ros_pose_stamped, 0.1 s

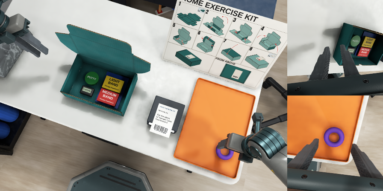R 474 -377 836, 0 0 -100, 0 -100 0, 83. L 577 402 901, 0 -42 -91, 42 -82 38, 26. Base. Camera 317 -93 1767, 25 9 -96, 33 -94 0
right_pose: {position: {x: 0.4744, y: -0.3768, z: 0.8358}, orientation: {x: 1.000, y: 0.001, z: 0.000, w: 0.000}}
right_gripper: {position: 0.0829}
left_pose: {position: {x: 0.5774, y: 0.4018, z: 0.9013}, orientation: {x: 0.953, y: 0.211, z: -0.046, w: 0.211}}
left_gripper: {position: 0.0264}
base: {forward: 0.0000, left: 0.0000, turn_left: 0.000}

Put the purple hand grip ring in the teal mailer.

right_pose: {position: {x: 0.4735, y: -0.3742, z: 0.7750}, orientation: {x: 1.000, y: 0.001, z: 0.000, w: 0.000}}
left_pose: {position: {x: 0.5780, y: 0.4018, z: 0.9008}, orientation: {x: 0.953, y: 0.211, z: -0.047, w: 0.211}}
base: {forward: 0.0000, left: 0.0001, turn_left: 0.000}
